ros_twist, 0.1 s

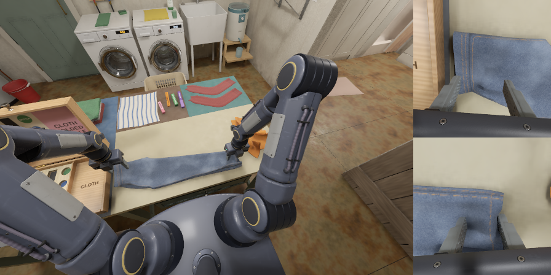R 352 -257 835, 0 6 -100, 1 -100 -6, 45. L 412 296 907, 0 0 -100, 1 -100 0, 62. Base. Head -16 56. Camera 41 -20 1556, 54 -16 -83, -28 -96 0

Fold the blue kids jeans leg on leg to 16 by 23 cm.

right_twist: {linear: {x: -0.002, y: 0.001, z: -0.008}, angular: {x: -0.05, y: 0.03, z: 0.01}}
right_gripper: {position: 0.042}
left_twist: {linear: {x: 0.000, y: 0.000, z: 0.000}, angular: {x: 0.00, y: 0.00, z: 0.00}}
left_gripper: {position: 0.062}
cmd_vel: {linear: {x: 0.000, y: 0.000}, angular: {z: 0.00}}
head: {pan: 0.00, tilt: 0.00}
